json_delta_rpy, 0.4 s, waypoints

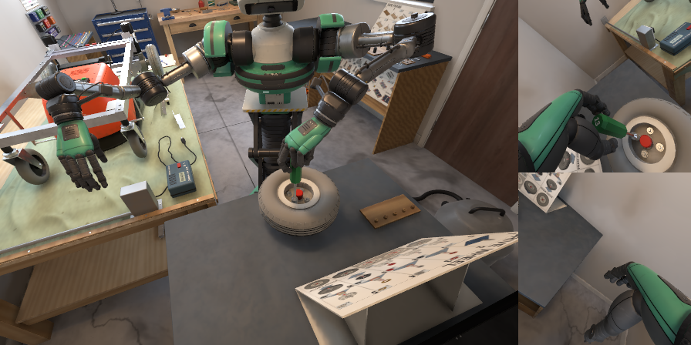R 584 -436 281, 0 0 -100, 89 46 0, 95, tips 15 -8 124, 21 102 126, 4 102 125, -12 103 122, -27 100 104. L 530 81 258, 0 0 -100, -41 91 0, 39, tips 15 -20 125, 24 -74 126, 7 -74 125, -10 -39 64, -22 -39 59. Base. Camera 1016 50 690, -72 -11 -69, -8 99 -7

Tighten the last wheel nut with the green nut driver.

{"right": {"position": {"x": -0.3, "y": -0.3, "z": 0.3}, "rotation": {"roll": 0.0, "pitch": -0.1, "yaw": 0.0}, "thumb": {"thumb_x": -0.3, "thumb_y": -1.0, "thumb_z": 0.3}, "index": {"index_x": 0.1, "index_y": 0.6, "index_z": -0.6}, "middle": {"middle_x": 0.0, "middle_y": -0.1, "middle_z": 0.0}, "little": {"little_x": -0.3, "little_y": 1.4, "little_z": -0.8}}, "left": {"position": {"x": -1.6, "y": -1.3, "z": 1.0}, "rotation": {"roll": -0.4, "pitch": 0.2, "yaw": 40.0}, "thumb": {"thumb_x": 0.2, "thumb_y": -0.1, "thumb_z": 0.0}, "index": {"index_x": 0.0, "index_y": 0.1, "index_z": 0.0}, "middle": {"middle_x": 0.0, "middle_y": -0.8, "middle_z": -0.1}, "ring": {"ring_x": 0.0, "ring_y": -1.0, "ring_z": 1.6}, "little": {"little_x": 0.3, "little_y": 0.1, "little_z": 0.3}}, "base": {"forward": 0.0, "left": 0.1, "turn_left": 0.0}}
